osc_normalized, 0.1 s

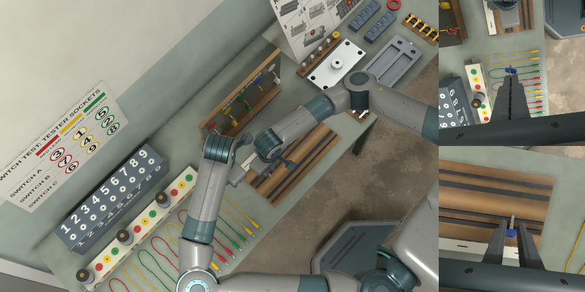R 557 96 56, 0 0 -100, 0 100 0, 20. L 569 262 322, 0 0 -100, -100 0 0, 1. Base. Camera 185 508 1813, 30 -19 -94, -71 -70 -8

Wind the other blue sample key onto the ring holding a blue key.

[0.003, -0.005, -0.038, 0.000, 0.000, 0.000, 0.69, 0.000, 0.000, 0.000, 0.000, 0.000, 0.000, 1.00, 0.000, 0.000, 0.000]
